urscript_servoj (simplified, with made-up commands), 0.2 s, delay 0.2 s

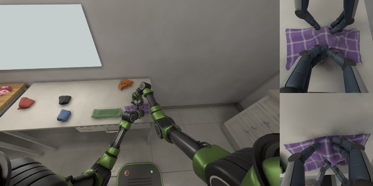R joints -14 35 62 38 -88 103, 649 -9 827, 0 -2 -100, 6 -100 2, 32, tips 0 -25 145, 12 24 146, -12 24 146. L joints -26 0 102 27 -54 95, 570 -17 828, 64 -1 -77, 1 -100 2, 0, tips 0 7 145, 12 -4 147, -12 -1 145. Torso joints 597. Base. Head -3 49. Camera 112 -4 1600, 66 -3 -75, -5 -100 0
right: servoj([-0.2522, 0.6064, 1.0764, 0.6597, -1.5398, 1.7892])
right: rq_move(191)
right: set_thumb([0.000, -0.025, 0.145])
right: set_index([0.012, 0.024, 0.146])
right: set_middle([-0.012, 0.024, 0.146])
left: servoj([-0.4487, 0.0025, 1.7789, 0.4764, -0.9347, 1.6526])
left: rq_move(255)
left: set_thumb([0.000, 0.007, 0.145])
left: set_index([0.012, -0.004, 0.147])
left: set_middle([-0.012, -0.001, 0.145])
set_torso([0.597])
set_base([0.000, 0.000, 0.0000])
set_head([-0.0495, 0.8492])

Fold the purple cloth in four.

right: servoj([-0.2530, 0.6009, 1.0547, 0.6606, -1.5171, 1.7732])
right: rq_move(190)
left: servoj([-0.4484, 0.0030, 1.7779, 0.4767, -0.9345, 1.6522])
left: set_thumb([0.000, -0.004, 0.139])
left: set_index([0.012, 0.007, 0.142])
left: set_middle([-0.012, 0.004, 0.142])
set_head([-0.0513, 0.8511])
